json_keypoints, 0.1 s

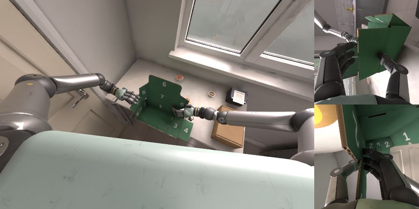R 462 -67 86, 24 89 -39, -94 31 13, 0, tips 0 -18 142, 23 -3 144, 0 -3 143, -23 -4 143. L 457 193 132, -30 -92 -26, 7 25 -96, 57, tips 0 37 146, 23 -38 146, 0 -37 146, -23 -38 147. Base. Head 7 61. Camera 118 7 755, 48 6 -88, 12 -99 0
{"right": {"points": [433.2, -173.5, 132.7, 471.5, -69.9, 84.6, 452.7, -63.6, 87.3], "thumb": [0.0, -17.6, 142.0], "index": [23.0, -2.7, 144.1], "middle": [0.0, -2.7, 143.2], "ring": [-23.0, -3.8, 142.6]}, "left": {"points": [493.2, 302.5, 163.1, 459.5, 202.2, 94.6, 454.0, 182.9, 168.5], "thumb": [0.0, 36.8, 145.8], "index": [23.0, -37.7, 146.5], "middle": [0.0, -37.5, 146.4], "ring": [-23.0, -37.8, 146.5]}, "base": [0.0, 0.0, 0.000], "head": [0.117, 1.066]}

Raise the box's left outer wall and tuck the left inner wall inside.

{"right": {"points": [440.4, -174.9, 124.5, 474.3, -70.6, 74.9, 455.8, -64.4, 79.3], "thumb": [0.0, 5.3, 131.0], "index": [23.0, -14.3, 138.1], "middle": [0.0, -11.5, 138.7], "ring": [-23.0, -11.9, 138.0]}, "left": {"points": [496.0, 312.1, 165.4, 463.3, 217.1, 90.0, 456.0, 193.1, 160.0], "thumb": [0.0, 34.8, 144.8], "index": [23.0, -38.0, 146.5], "ring": [-23.0, -38.1, 146.5]}, "base": [0.0, 0.1, 0.000]}
